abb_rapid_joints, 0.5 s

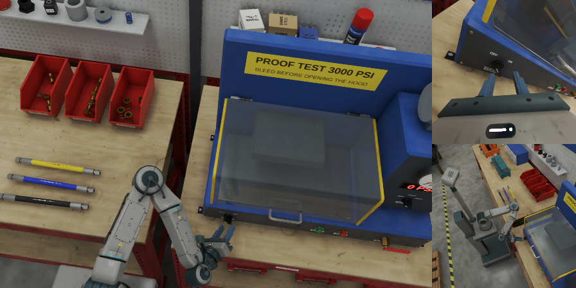R joints 4 79 -71 143 -23 -114 -164, 379 -350 75, 88 -35 -32, -7 -77 63, 40. Torso joints 561. Camera -91 -307 1418, 53 3 -85, 14 -99 5
MoveAbsJ [3.7,79.5,-71.3,142.6,-23.1,-113.7,-164.1], vmax, fine, tool0;
g_MoveTo 39.9;
Set_torso [560.8];

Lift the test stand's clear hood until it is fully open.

MoveAbsJ [20.5,57.9,-61.6,138.9,-41.6,-105.3,-140.6], vmax, fine, tool0;
Set_torso [562.1];
